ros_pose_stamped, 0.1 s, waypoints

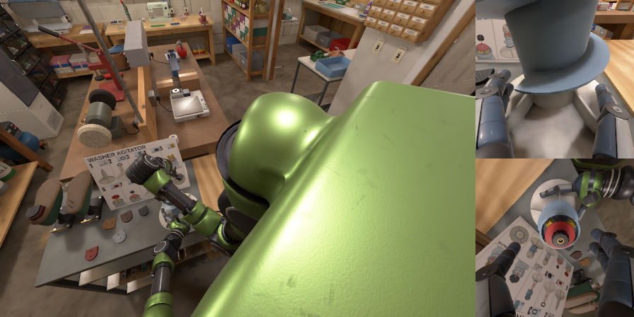R 503 -320 238, 10 2 -99, -19 98 0, 110, tips 0 -64 145, 12 63 147, -12 63 147. L 503 -309 40, 68 -67 -29, -72 -69 -10, 126, tips 0 75 146, 12 -74 147, -12 -73 147. Base. Head -66 50. Camera 64 -71 909, 26 -59 -77, -91 -41 0
right_pose: {position: {x: 0.5030, y: -0.3205, z: 0.2378}, orientation: {x: -0.097, y: 0.994, z: 0.004, w: 0.051}}
right_gripper: {position: 0.1097}
right_thumb: {thumb_x: 0.0000, thumb_y: -0.0639, thumb_z: 0.1453}
right_index: {index_x: 0.0115, index_y: 0.0629, index_z: 0.1472}
right_middle: {middle_x: -0.0115, middle_y: 0.0630, middle_z: 0.1470}
left_pose: {position: {x: 0.5031, y: -0.3092, z: 0.0398}, orientation: {x: 0.728, y: -0.342, z: 0.561, w: 0.197}}
left_gripper: {position: 0.1261}
left_thumb: {thumb_x: 0.0000, thumb_y: 0.0749, thumb_z: 0.1457}
left_index: {index_x: 0.0115, index_y: -0.0741, index_z: 0.1465}
left_middle: {middle_x: -0.0115, middle_y: -0.0730, middle_z: 0.1466}
base: {forward: 0.0000, left: 0.0000, turn_left: 0.000}
head: {pan: -1.148, tilt: 0.871}

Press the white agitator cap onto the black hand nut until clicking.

right_pose: {position: {x: 0.4749, y: -0.3934, z: 0.2342}, orientation: {x: 0.105, y: 0.972, z: 0.047, w: 0.205}}
right_gripper: {position: 0.1102}
right_thumb: {thumb_x: 0.0000, thumb_y: -0.0643, thumb_z: 0.1460}
right_index: {index_x: 0.0115, index_y: 0.0633, index_z: 0.1471}
right_middle: {middle_x: -0.0115, middle_y: 0.0633, middle_z: 0.1469}
left_pose: {position: {x: 0.5030, y: -0.3087, z: 0.0389}, orientation: {x: 0.726, y: -0.340, z: 0.563, w: 0.198}}
left_thumb: {thumb_x: 0.0000, thumb_y: 0.0741, thumb_z: 0.1459}
left_middle: {middle_x: -0.0115, middle_y: -0.0713, middle_z: 0.1478}
base: {forward: 0.0001, left: -0.0001, turn_left: 0.000}
head: {pan: -1.145, tilt: 0.871}
